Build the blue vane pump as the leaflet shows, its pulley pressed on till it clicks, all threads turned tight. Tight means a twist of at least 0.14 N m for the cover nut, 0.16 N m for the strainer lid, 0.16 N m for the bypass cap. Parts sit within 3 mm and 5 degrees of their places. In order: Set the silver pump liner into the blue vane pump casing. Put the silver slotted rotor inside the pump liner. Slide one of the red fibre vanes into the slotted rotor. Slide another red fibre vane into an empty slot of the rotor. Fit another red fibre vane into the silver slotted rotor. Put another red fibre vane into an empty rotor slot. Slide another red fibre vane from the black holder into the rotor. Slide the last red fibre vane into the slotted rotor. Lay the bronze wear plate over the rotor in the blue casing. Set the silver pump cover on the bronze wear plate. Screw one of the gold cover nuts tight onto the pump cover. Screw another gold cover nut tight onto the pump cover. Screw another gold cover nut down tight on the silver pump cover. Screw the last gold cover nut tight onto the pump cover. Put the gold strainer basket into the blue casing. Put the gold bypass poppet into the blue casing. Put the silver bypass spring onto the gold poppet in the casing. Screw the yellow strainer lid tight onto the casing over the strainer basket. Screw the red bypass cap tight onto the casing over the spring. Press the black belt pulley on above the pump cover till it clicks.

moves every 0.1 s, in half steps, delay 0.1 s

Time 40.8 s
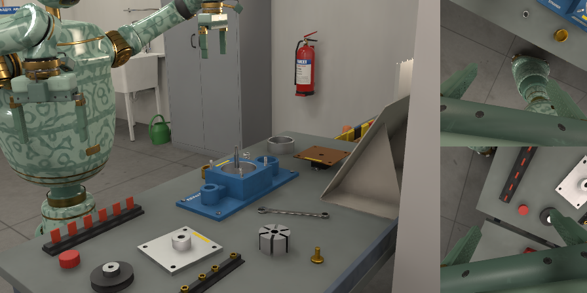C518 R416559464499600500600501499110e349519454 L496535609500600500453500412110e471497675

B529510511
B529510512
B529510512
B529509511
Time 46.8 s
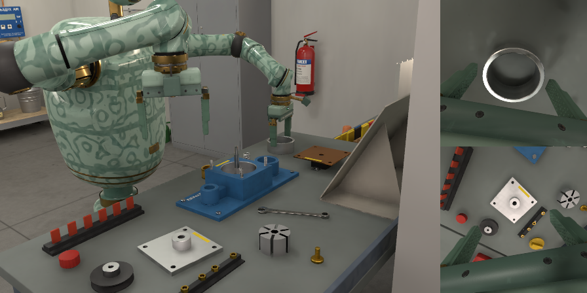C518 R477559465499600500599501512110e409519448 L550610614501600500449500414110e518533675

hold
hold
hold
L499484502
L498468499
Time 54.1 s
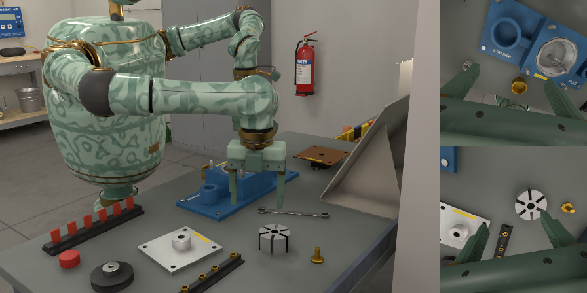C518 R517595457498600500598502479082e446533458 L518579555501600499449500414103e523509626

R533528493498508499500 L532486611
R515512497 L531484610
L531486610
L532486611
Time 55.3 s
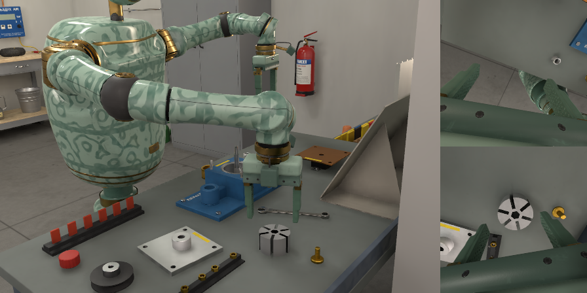C518 R525602455499600500596501473082e454537465 L539569625501600499449500414103e507514688

L515494549
L507498523
L501498508
hold
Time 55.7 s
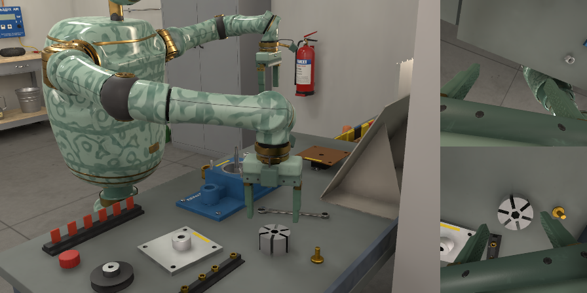C518 R524602455499600500596501473082e454537465 L542568634500600500449500414103e502517694

hold
R503514500
R506530499
R503536500500502500500 L500500500
R500530500
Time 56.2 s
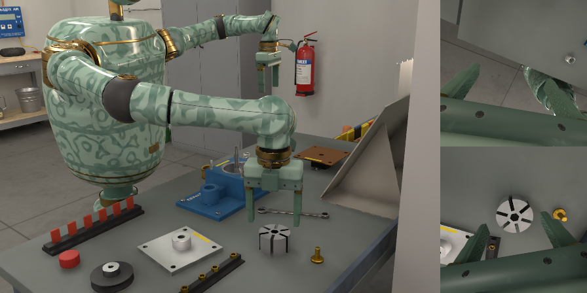C518 R525605455499600500596501473082e455539466 L542568634500600500449500414103e502517694

R498524499
R500514500
R500506500
hold
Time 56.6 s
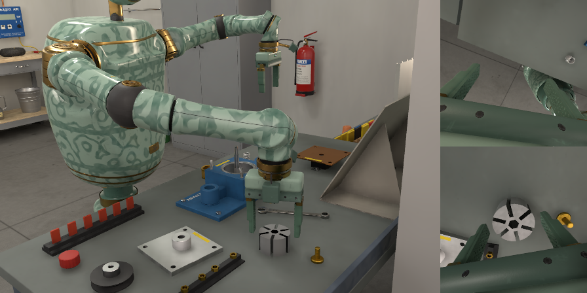C518 R525610454499600500596501472082e456542467 L542568634500600500449500414103e502517694

hold
R499498502500500500471
hold
hold
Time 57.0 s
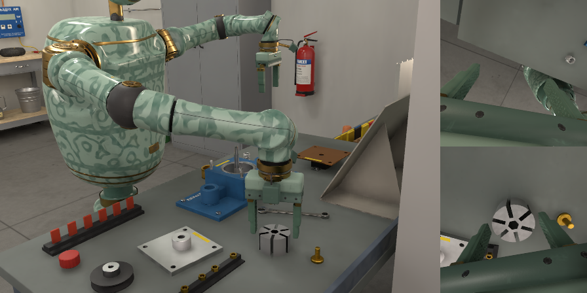C518 R525611455499600500596501472063e456542467 L542568634500600500449500414103e502517694

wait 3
R498486499
R499468502
R498444506
R496426515498502499500
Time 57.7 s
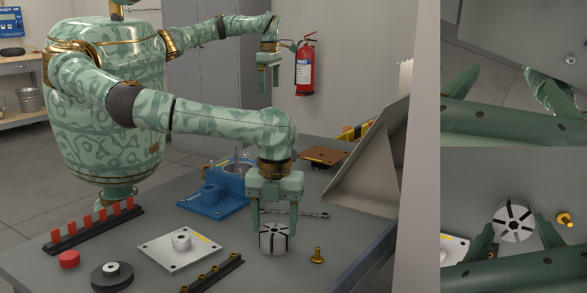C518 R525608454499600500596501472064e456540467 L542568634500600500449500414103e502517694

R492428537500506500500
R486440563500510500500
R482450582500512500500
R479454592501514498500
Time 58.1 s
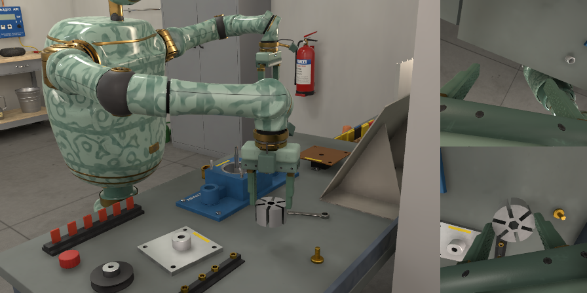C518 R524596462499600499595501468064e452534463 L542568634500600500449500414103e502517694

R478456600503516500500
R478456600502516501500
R479456598500516500500e506494505
R477456598500516500500
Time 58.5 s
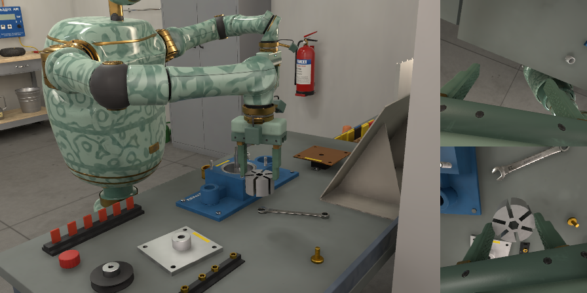C518 R520587481499600499591501458064e451530462 L542568634500600500449500414103e502517694

R477456598501516498500
R478456600501516498500
R478456600502516501500
R478458600502514501500
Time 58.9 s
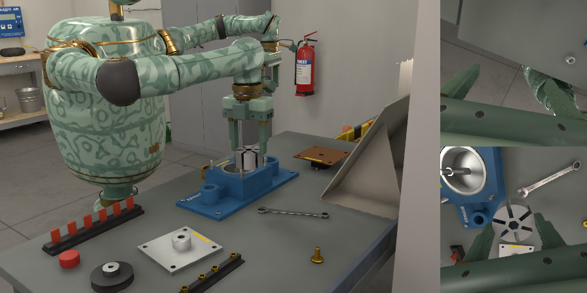C518 R515579502500600499585500447064e454529464 L542568634500600500449500414103e502517694

R478470600500516500500
R477482598500516500500
R480492584500512500500
R485498562501510498500
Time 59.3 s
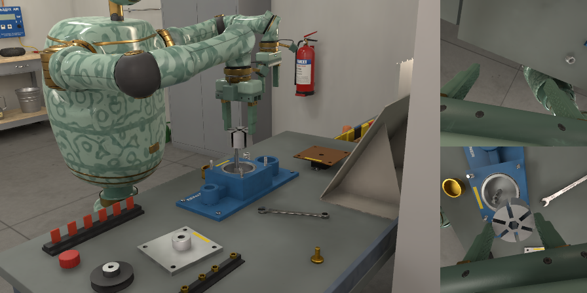C518 R511574523499600499578500438064e462527471 L542568634500600500449500414103e502517694

R491498534
R496496512502502501500
hold
hold
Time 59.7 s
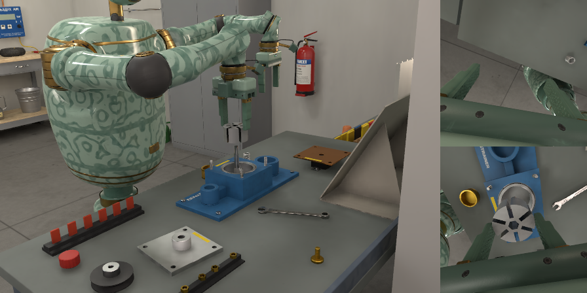C518 R509574531500600499575500434064e465528475 L542568634500600500449500414103e502517694

R498504499
R498514499
R498530499
R498538499
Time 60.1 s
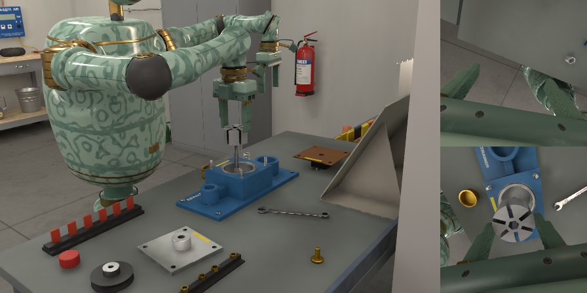C518 R509576531499600500575500434064e465530475 L542568634500600500449500414103e502517694

R498538499
R498530499e499528502
R500526500e499526502
R499524502
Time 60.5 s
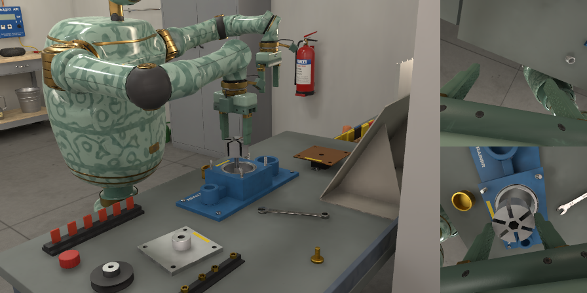C518 R509585530499600500575500434064e465535475 L542568634500600500449500414103e502517694

R499524502
R497524500
R497524500
R497524500
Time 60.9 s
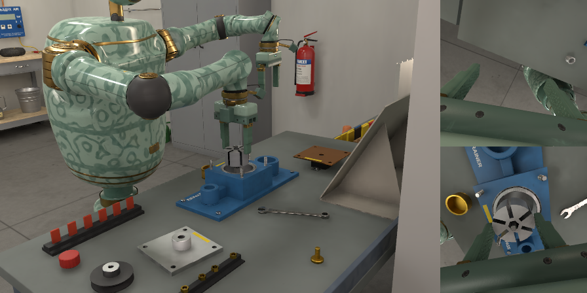C518 R509591531499600500575500434064e464540475 L542568634500600500449500414103e502517694

R498524499
R500524500
R497522500
R497520500498498499500
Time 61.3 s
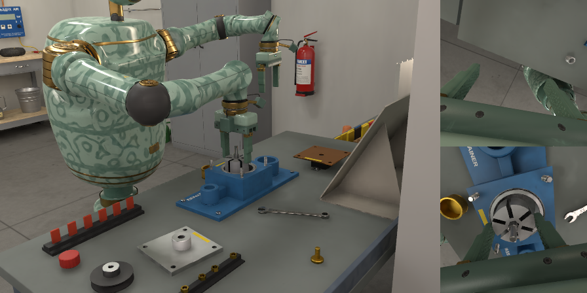C518 R509596530499600500575500434064e464543475 L542568634500600500449500414103e502517694

R499512502
R499506502500500500500
hold
hold
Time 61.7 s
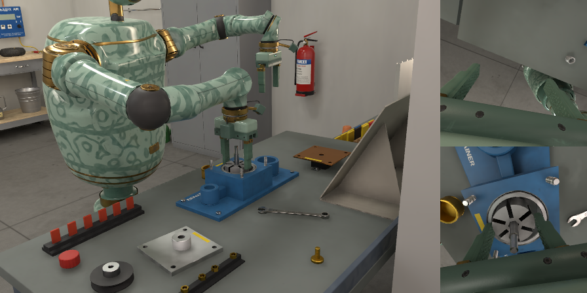C518 R509601531499600499576500435064e463545476 L542568634500600500449500414103e502517694

hold
R500498500500500500510
hold
R497500500
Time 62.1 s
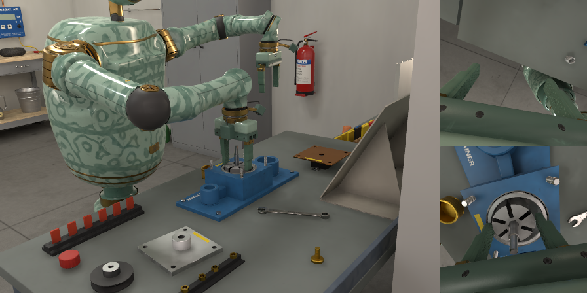C518 R509601530499600499576500435074e463545476 L542568634500600500449500414103e502517694

hold
R498492499
R498476499
R499450502
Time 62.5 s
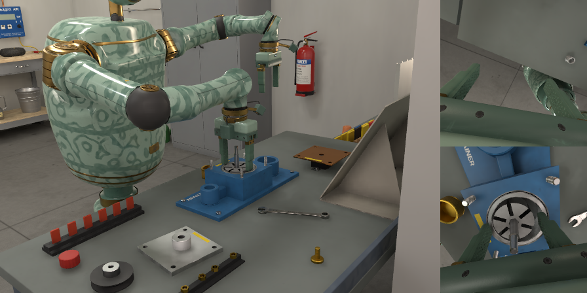C518 R509601530499600499576500435074e463545475 L542568634500600500449500414103e502517694

R499426502
R499414502
R497416500
R498432499
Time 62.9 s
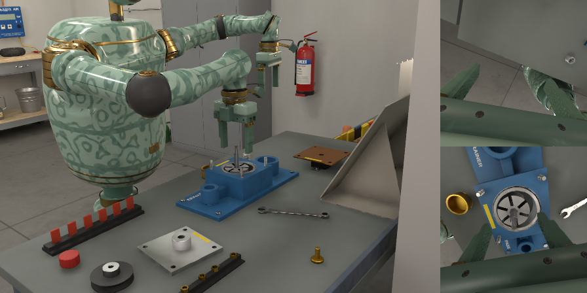C518 R509587531500600499576500435074e465537475 L542568634500600500449500414103e502517694

R500454500
R499476502
R499490502
hold
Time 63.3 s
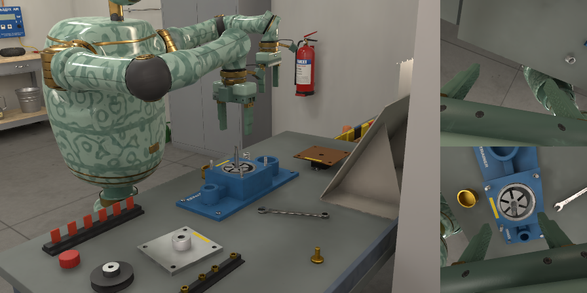C518 R509577531499600499576500435074e465530475 L542568634500600500449500414103e502517694

hold
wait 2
B500501497
B499506487
B497513472
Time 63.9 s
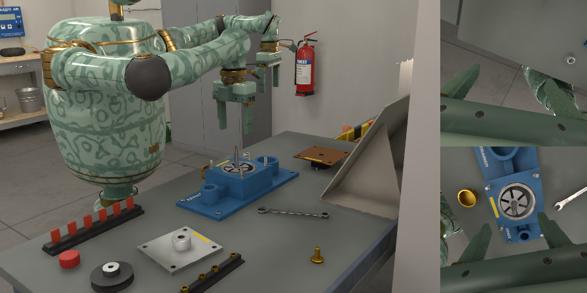C518 R509577531499600499575500434074e465530475 L542568634500600500449500414103e502517694

B496519457
R499498502 B496524446
B496529436
B495532429
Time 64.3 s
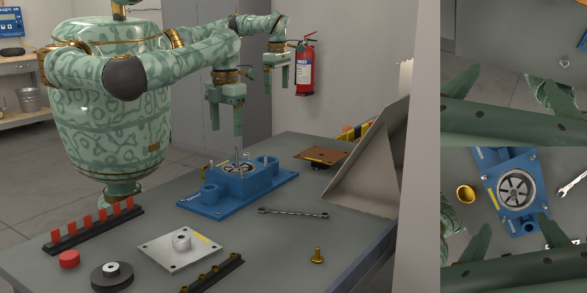C518 R503576527499600499568500426074e453530477 L548568626501600500439500421103e515517691

B495534425
B495533425
B495531429
B496529435
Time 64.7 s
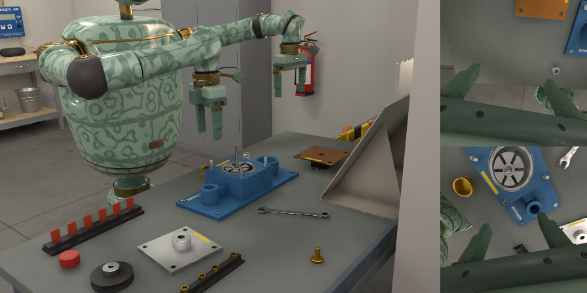C518 R490576522499600500548500412074e432530484 L557568607500600500422500438103e538517680

B496525445
B497520457
B497513470
B499506485
